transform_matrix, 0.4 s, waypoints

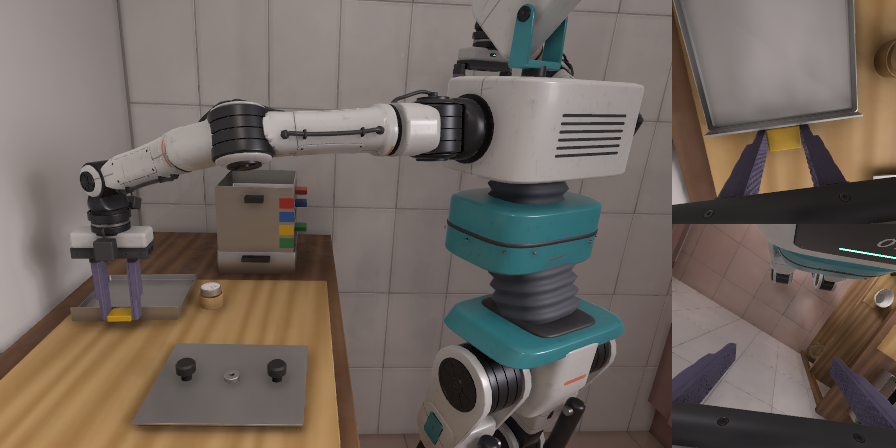R 290 -92 392, 0 0 -100, 0 100 0, 128. L 313 729 36, 0 0 -100, -36 -93 0, 43. Base. Camera -525 716 460, 84 -44 -30, -46 -89 4
right matrix: -1.000 -0.001 0.000 0.290 -0.001 1.000 0.001 -0.092 0.000 0.001 -1.000 0.392; gripper: 0.128
left matrix: 0.933 -0.361 0.000 0.313 -0.361 -0.933 0.001 0.729 -0.001 -0.001 -1.000 0.036; gripper: 0.043
base: 0.000 0.000 0.000

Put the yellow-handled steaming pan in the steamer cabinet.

right matrix: -1.000 -0.001 0.000 0.290 -0.001 1.000 0.001 -0.093 0.000 0.001 -1.000 0.391
left matrix: 0.933 -0.360 0.001 0.313 -0.360 -0.933 0.001 0.729 0.000 -0.002 -1.000 0.045; gripper: 0.033
